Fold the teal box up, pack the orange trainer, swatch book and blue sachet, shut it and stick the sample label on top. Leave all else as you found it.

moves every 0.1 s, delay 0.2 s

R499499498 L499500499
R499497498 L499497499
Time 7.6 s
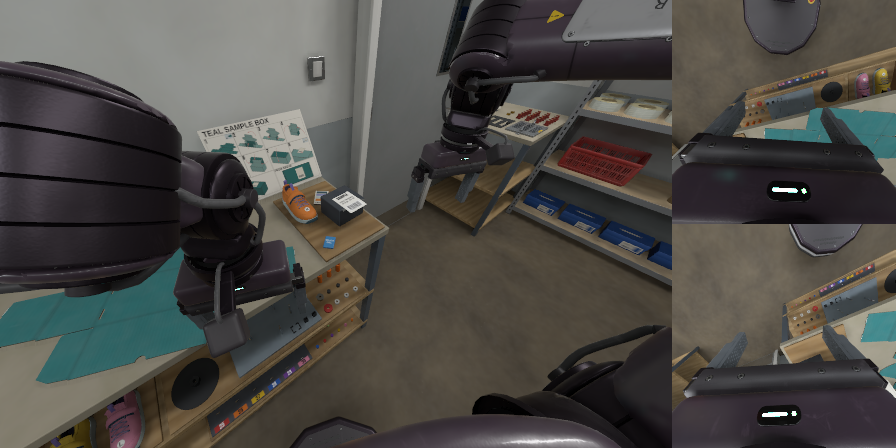C544 R555576347500600500404500472110e594499281 L475583287500600500404500472110e416491238 E484543

R500491499e498491502 L500491498e500491501
R500482499e499482502 L500483498e500483502
R499476498e498478502 L499477498e500479501
R499473498e496477501 L499473498e501479498
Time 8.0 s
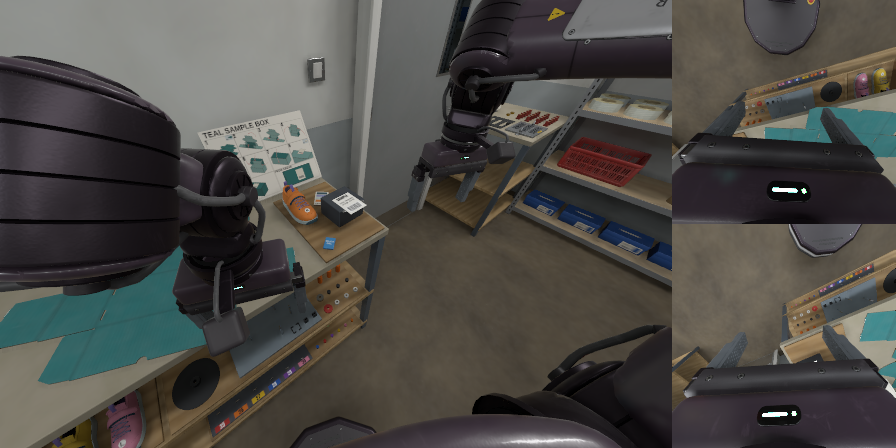C544 R555576347500600500404500472110e594499281 L475583287500600500404500472110e416490238 E484543

R499476499e497479501 L499476499e501479499
R499479499e498480502 L499480499e501480501
R499481499e499481502 L500481499e501481502
R500481499e499481502 L500481499e500481502
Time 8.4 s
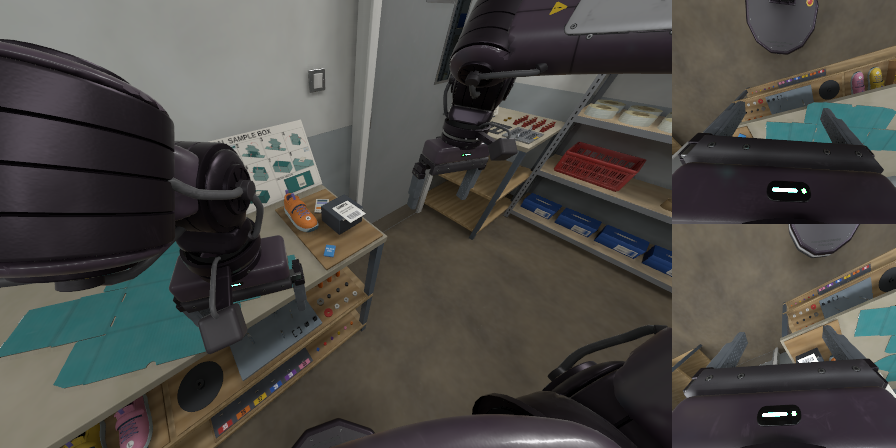C544 R555575347500600500404500472110e593499281 L475581287500600500404500472110e416490237 E484543

R500482498e499481502 L499482498e500481502
R499485498e501482503 L499486498e500481504
R499492498e500490504 L499493498e501489504
hold
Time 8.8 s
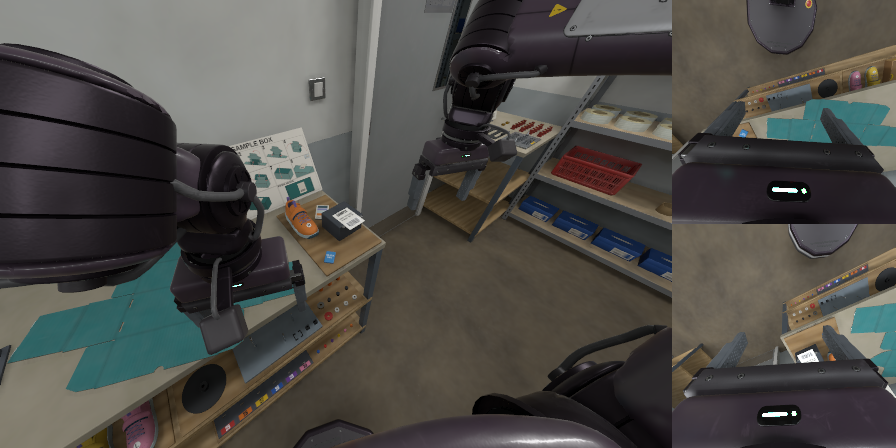C544 R555576347500600500404500472110e594499281 L475582287500600500404500472110e416490238 E484543

hold
hold
hold
hold
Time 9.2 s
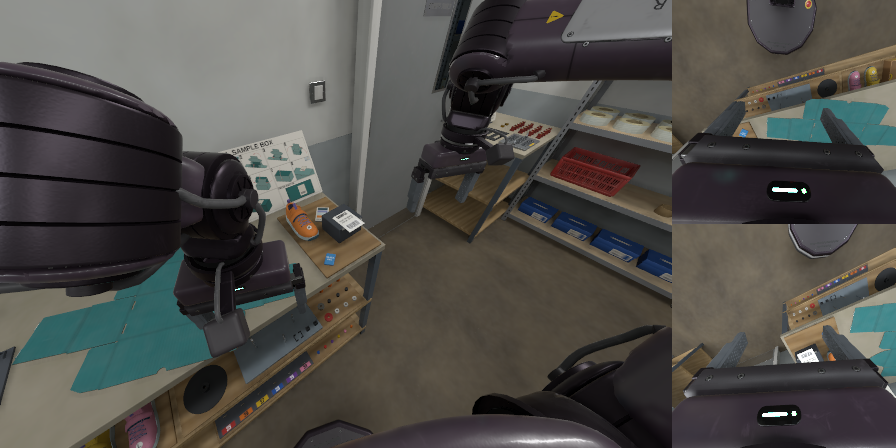C544 R555576347500600500404500472110e594499281 L475583287500600500404500472110e416490238 E484543

B505505508
B513514523
B522524539
B529533552
B533539561
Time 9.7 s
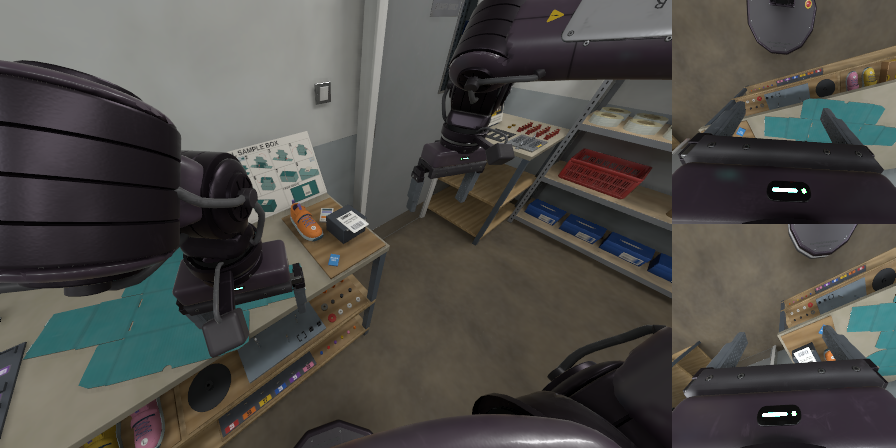C544 R554577347499600500404499472110e587499286 L473583288499600500404499472110e410491238 E484543

B535542566
B534541564
B531536557
B525528546
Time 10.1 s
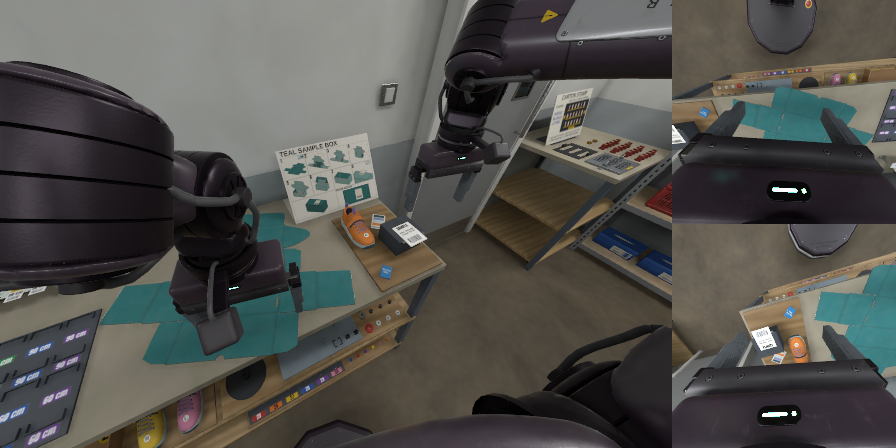C544 R554576346500600499404500471110e590499283 L474583287500600499404500471110e413490235 E484543

B517519532
L505499498 B508509516
hold
hold
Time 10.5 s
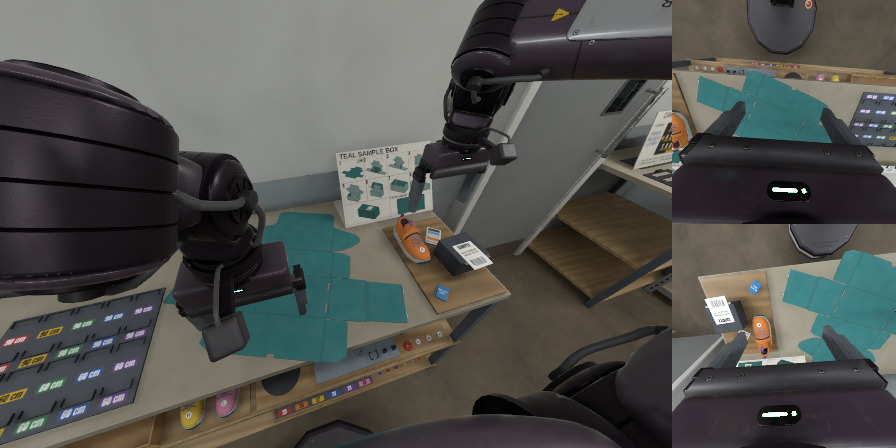C544 R556576346501600500404500472110e596499280 L475583286500600500404500472110e418490237 E484543

hold
hold
hold
hold
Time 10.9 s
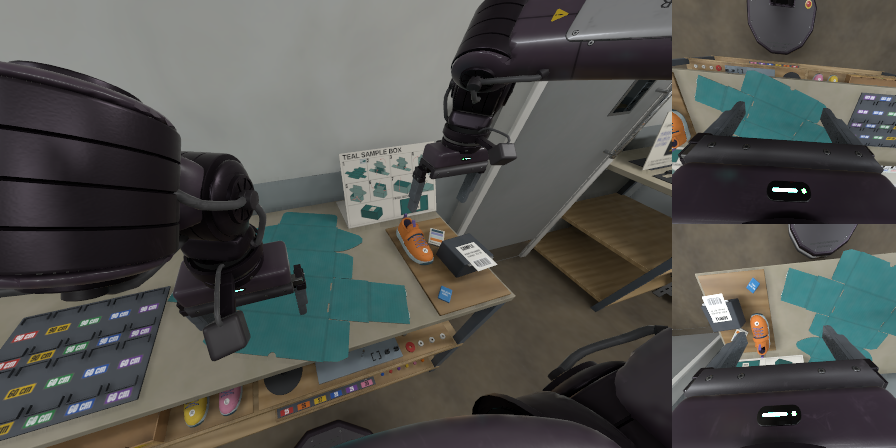C544 R555576347499600500404499472110e593499282 L474583287500600500404500472110e415491238 E484543

hold
hold
hold
hold
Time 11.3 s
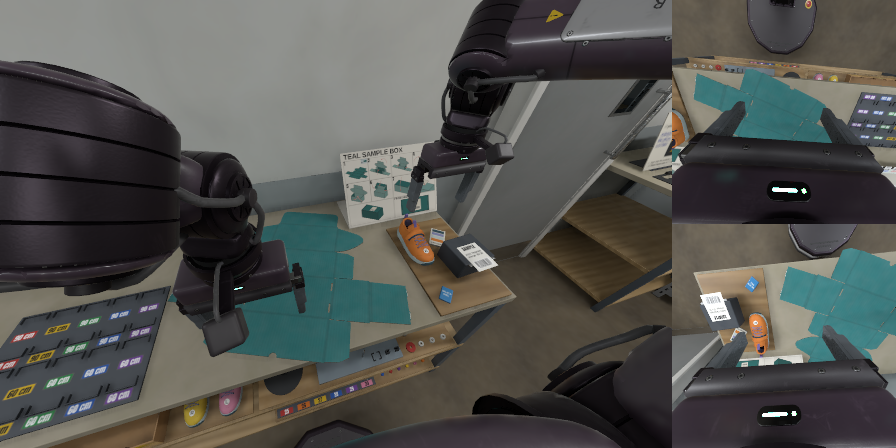C544 R555576347500600500404500472110e594499281 L475583287500600500404500472110e416490238 E484543

E512507
E534520
E556532
E561535
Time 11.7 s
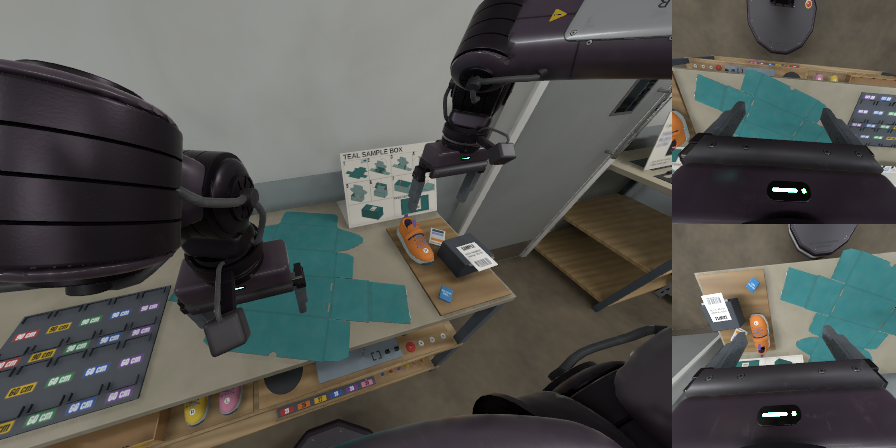C545 R558576346500600500403500474110e595499279 L476583288500600500403500474110e416490240 E486544

E545526
hold
hold
hold
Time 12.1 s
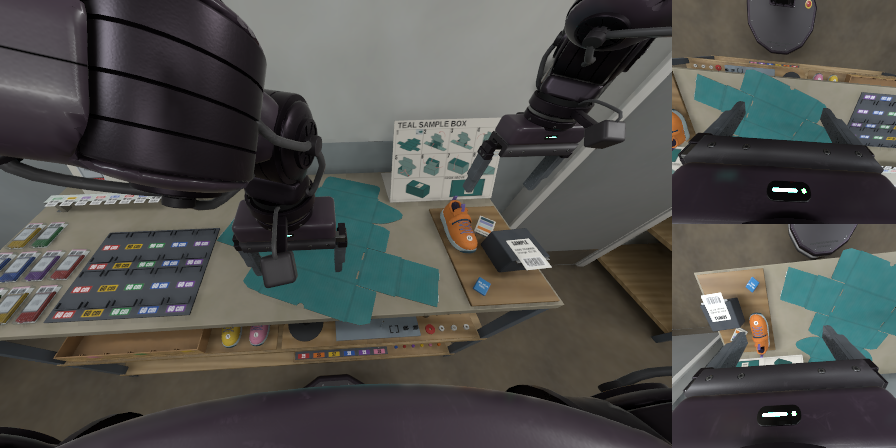C552 R583574331500600500400500497110e604497258 L490580294500600500400500497110e421488261 E499551

hold
hold
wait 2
R500499499
R503498498501499500500
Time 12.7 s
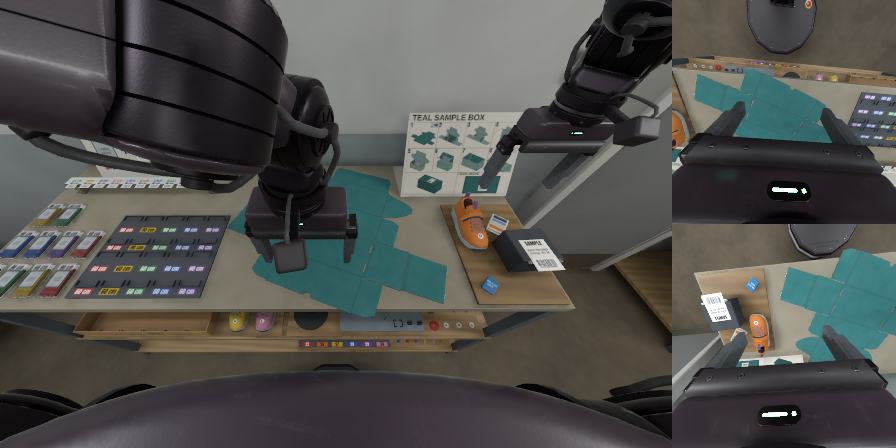C553 R585573330500600500400500499110e604496256 L491580294500600500400500499110e421487263 E500552

R507498497502499501500
R512497497502498501500
R516496496503497501500
R520497495504497502500
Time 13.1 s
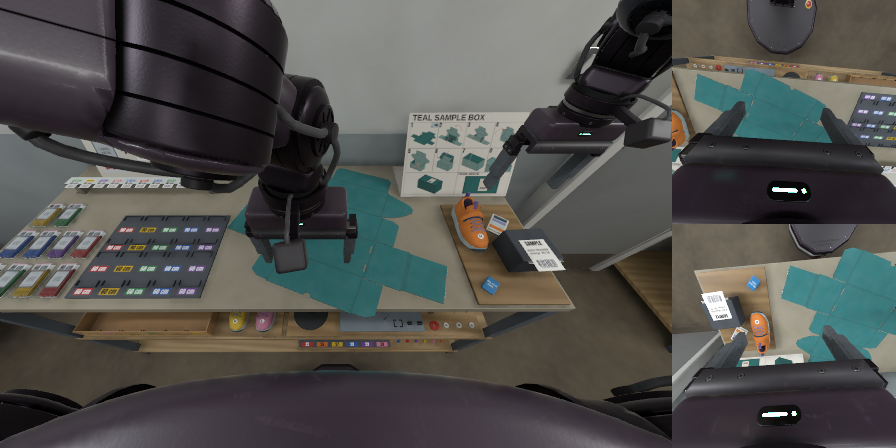C553 R588573329499600502400499497110e606497254 L491580294500600500400500499110e421487263 E500552

R523499494505496503500
R524500492505494503500
R525502491506493503500
R525505491506492503500e515514479
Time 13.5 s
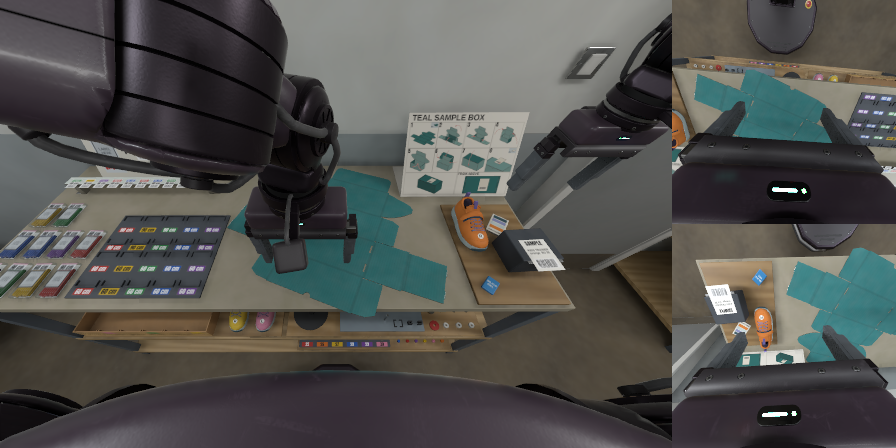C553 R599572327494599509401495489110e613502246 L491580294500600500400500499110e421488263 E500552

R523509490506490503500
R520513490507489504500
R516517491508487504500
R511521493508485504500e518532486
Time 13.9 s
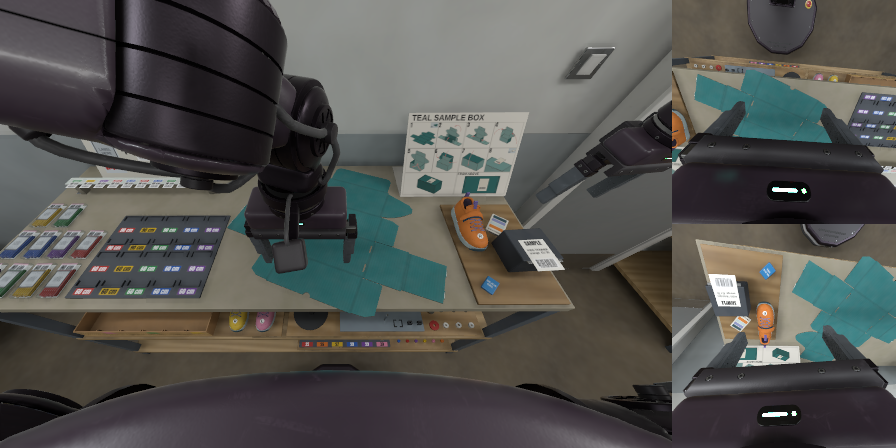C553 R609577324485597517404490474110e621511236 L491580295500600500400500499110e421488263 E500552

R504524496508483504500e518536491
R496527499509481504500e516537495
R489528502509478503500e514538499
R481529506510476503500e512538505
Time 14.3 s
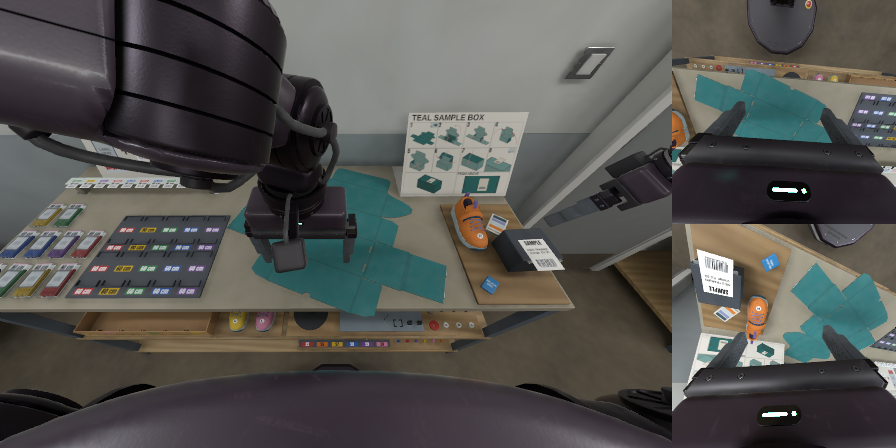C553 R612588323473593524415489448110e628526231 L491580295500600500400500499110e421488263 E500552

R475530510511475503500e510539511
R470531512511474502500e508540517
R467533514510472500500e506539526
R463533516510471499500
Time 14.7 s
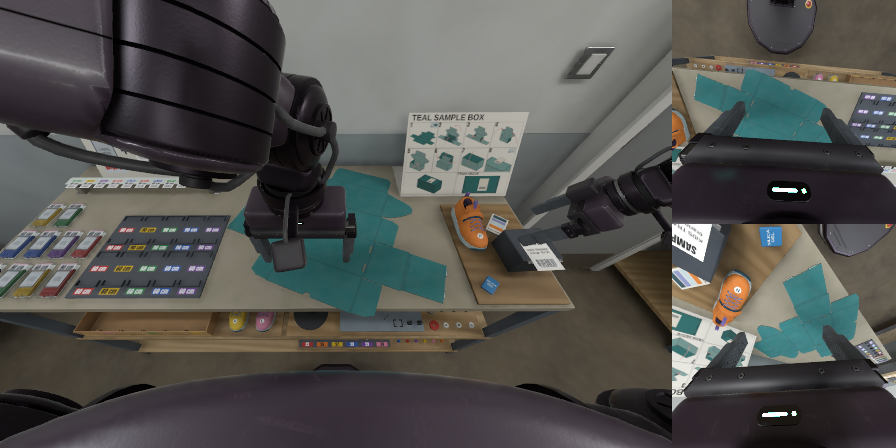C553 R602602327459587525442496419110e633543235 L491580295500600500400500499110e421488263 E500552

R459531517511470498500e499532534
R457527516511469496500e495528537
R456522514511468495500e493516539
R458519513511468493500e490509539
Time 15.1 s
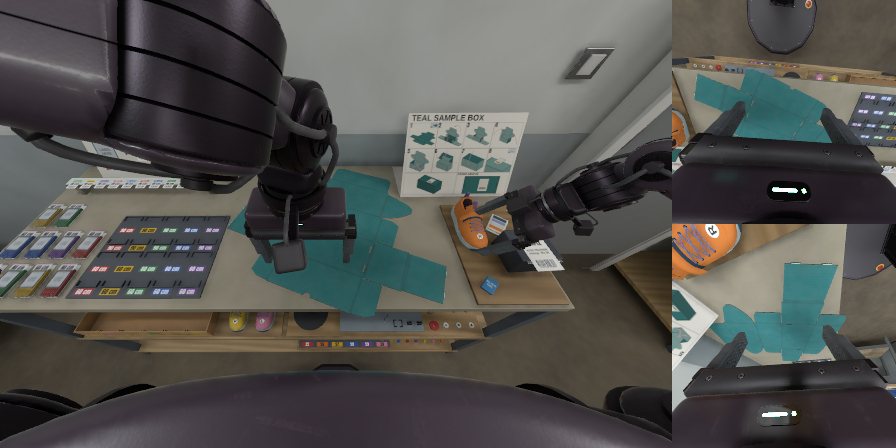C553 R584617335451585518486512402110e632558249 L491581295500600500400500499110e421488263 E500552

R461516512511468491500e487506543
R465514510510469490500e485500541
R471511509510470490500e485496536
R476508509509472490500e484492533
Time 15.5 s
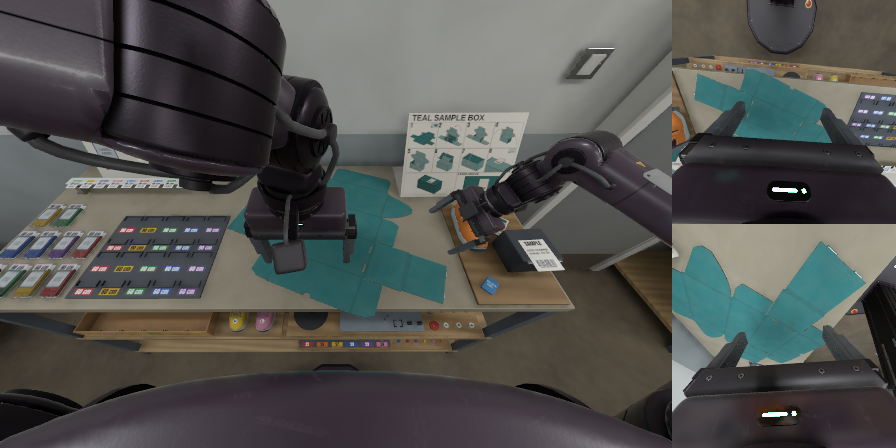C553 R567625340455589508536526411110e627560267 L491581294500600500400500499110e421488263 E500552

R481506508509474489500e484491531
R486504507508477489500e485487527
R490502506507480490500e486487521
R493500507506482490500e486488519 Le502498503
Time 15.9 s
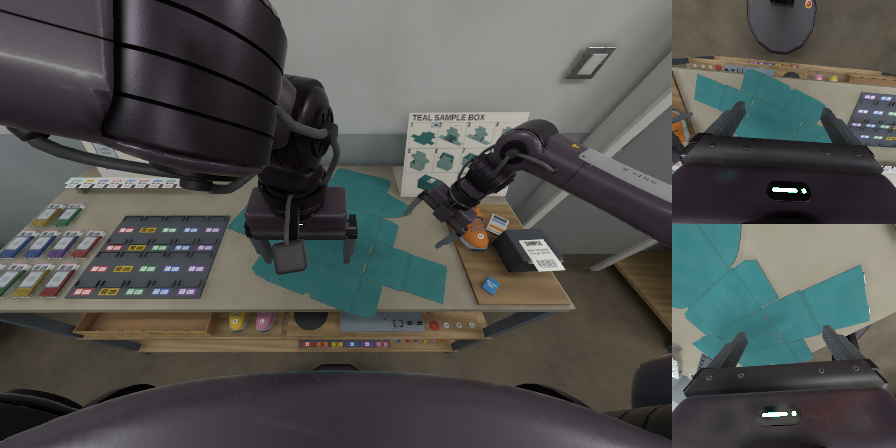C553 R559628344468595504573527437110e620555279 L491580294500600500400500499110e421487263 E500552

R496501506505484491500e488489516
R498500505504487493500e490491512
R499498503503491494500e492493509
R499498502502494495500
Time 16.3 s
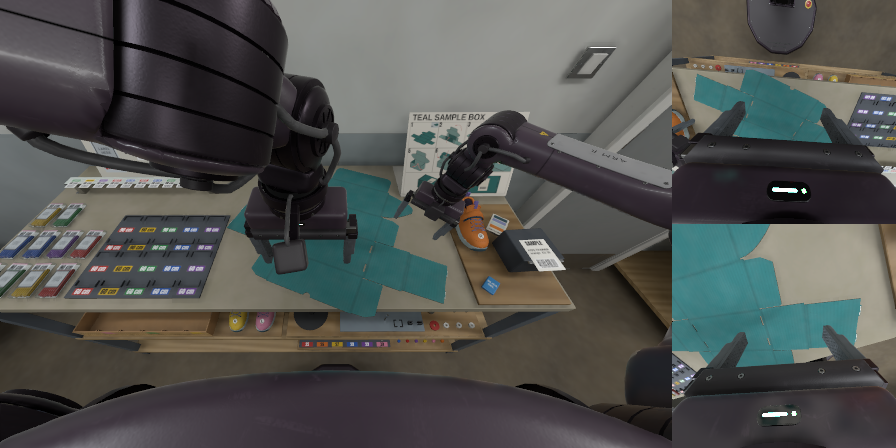C553 R557628347480598505589521460110e615550285 L491579294500600500400500499110e421487262 E500552

R499499501501496497500
hold
hold
hold
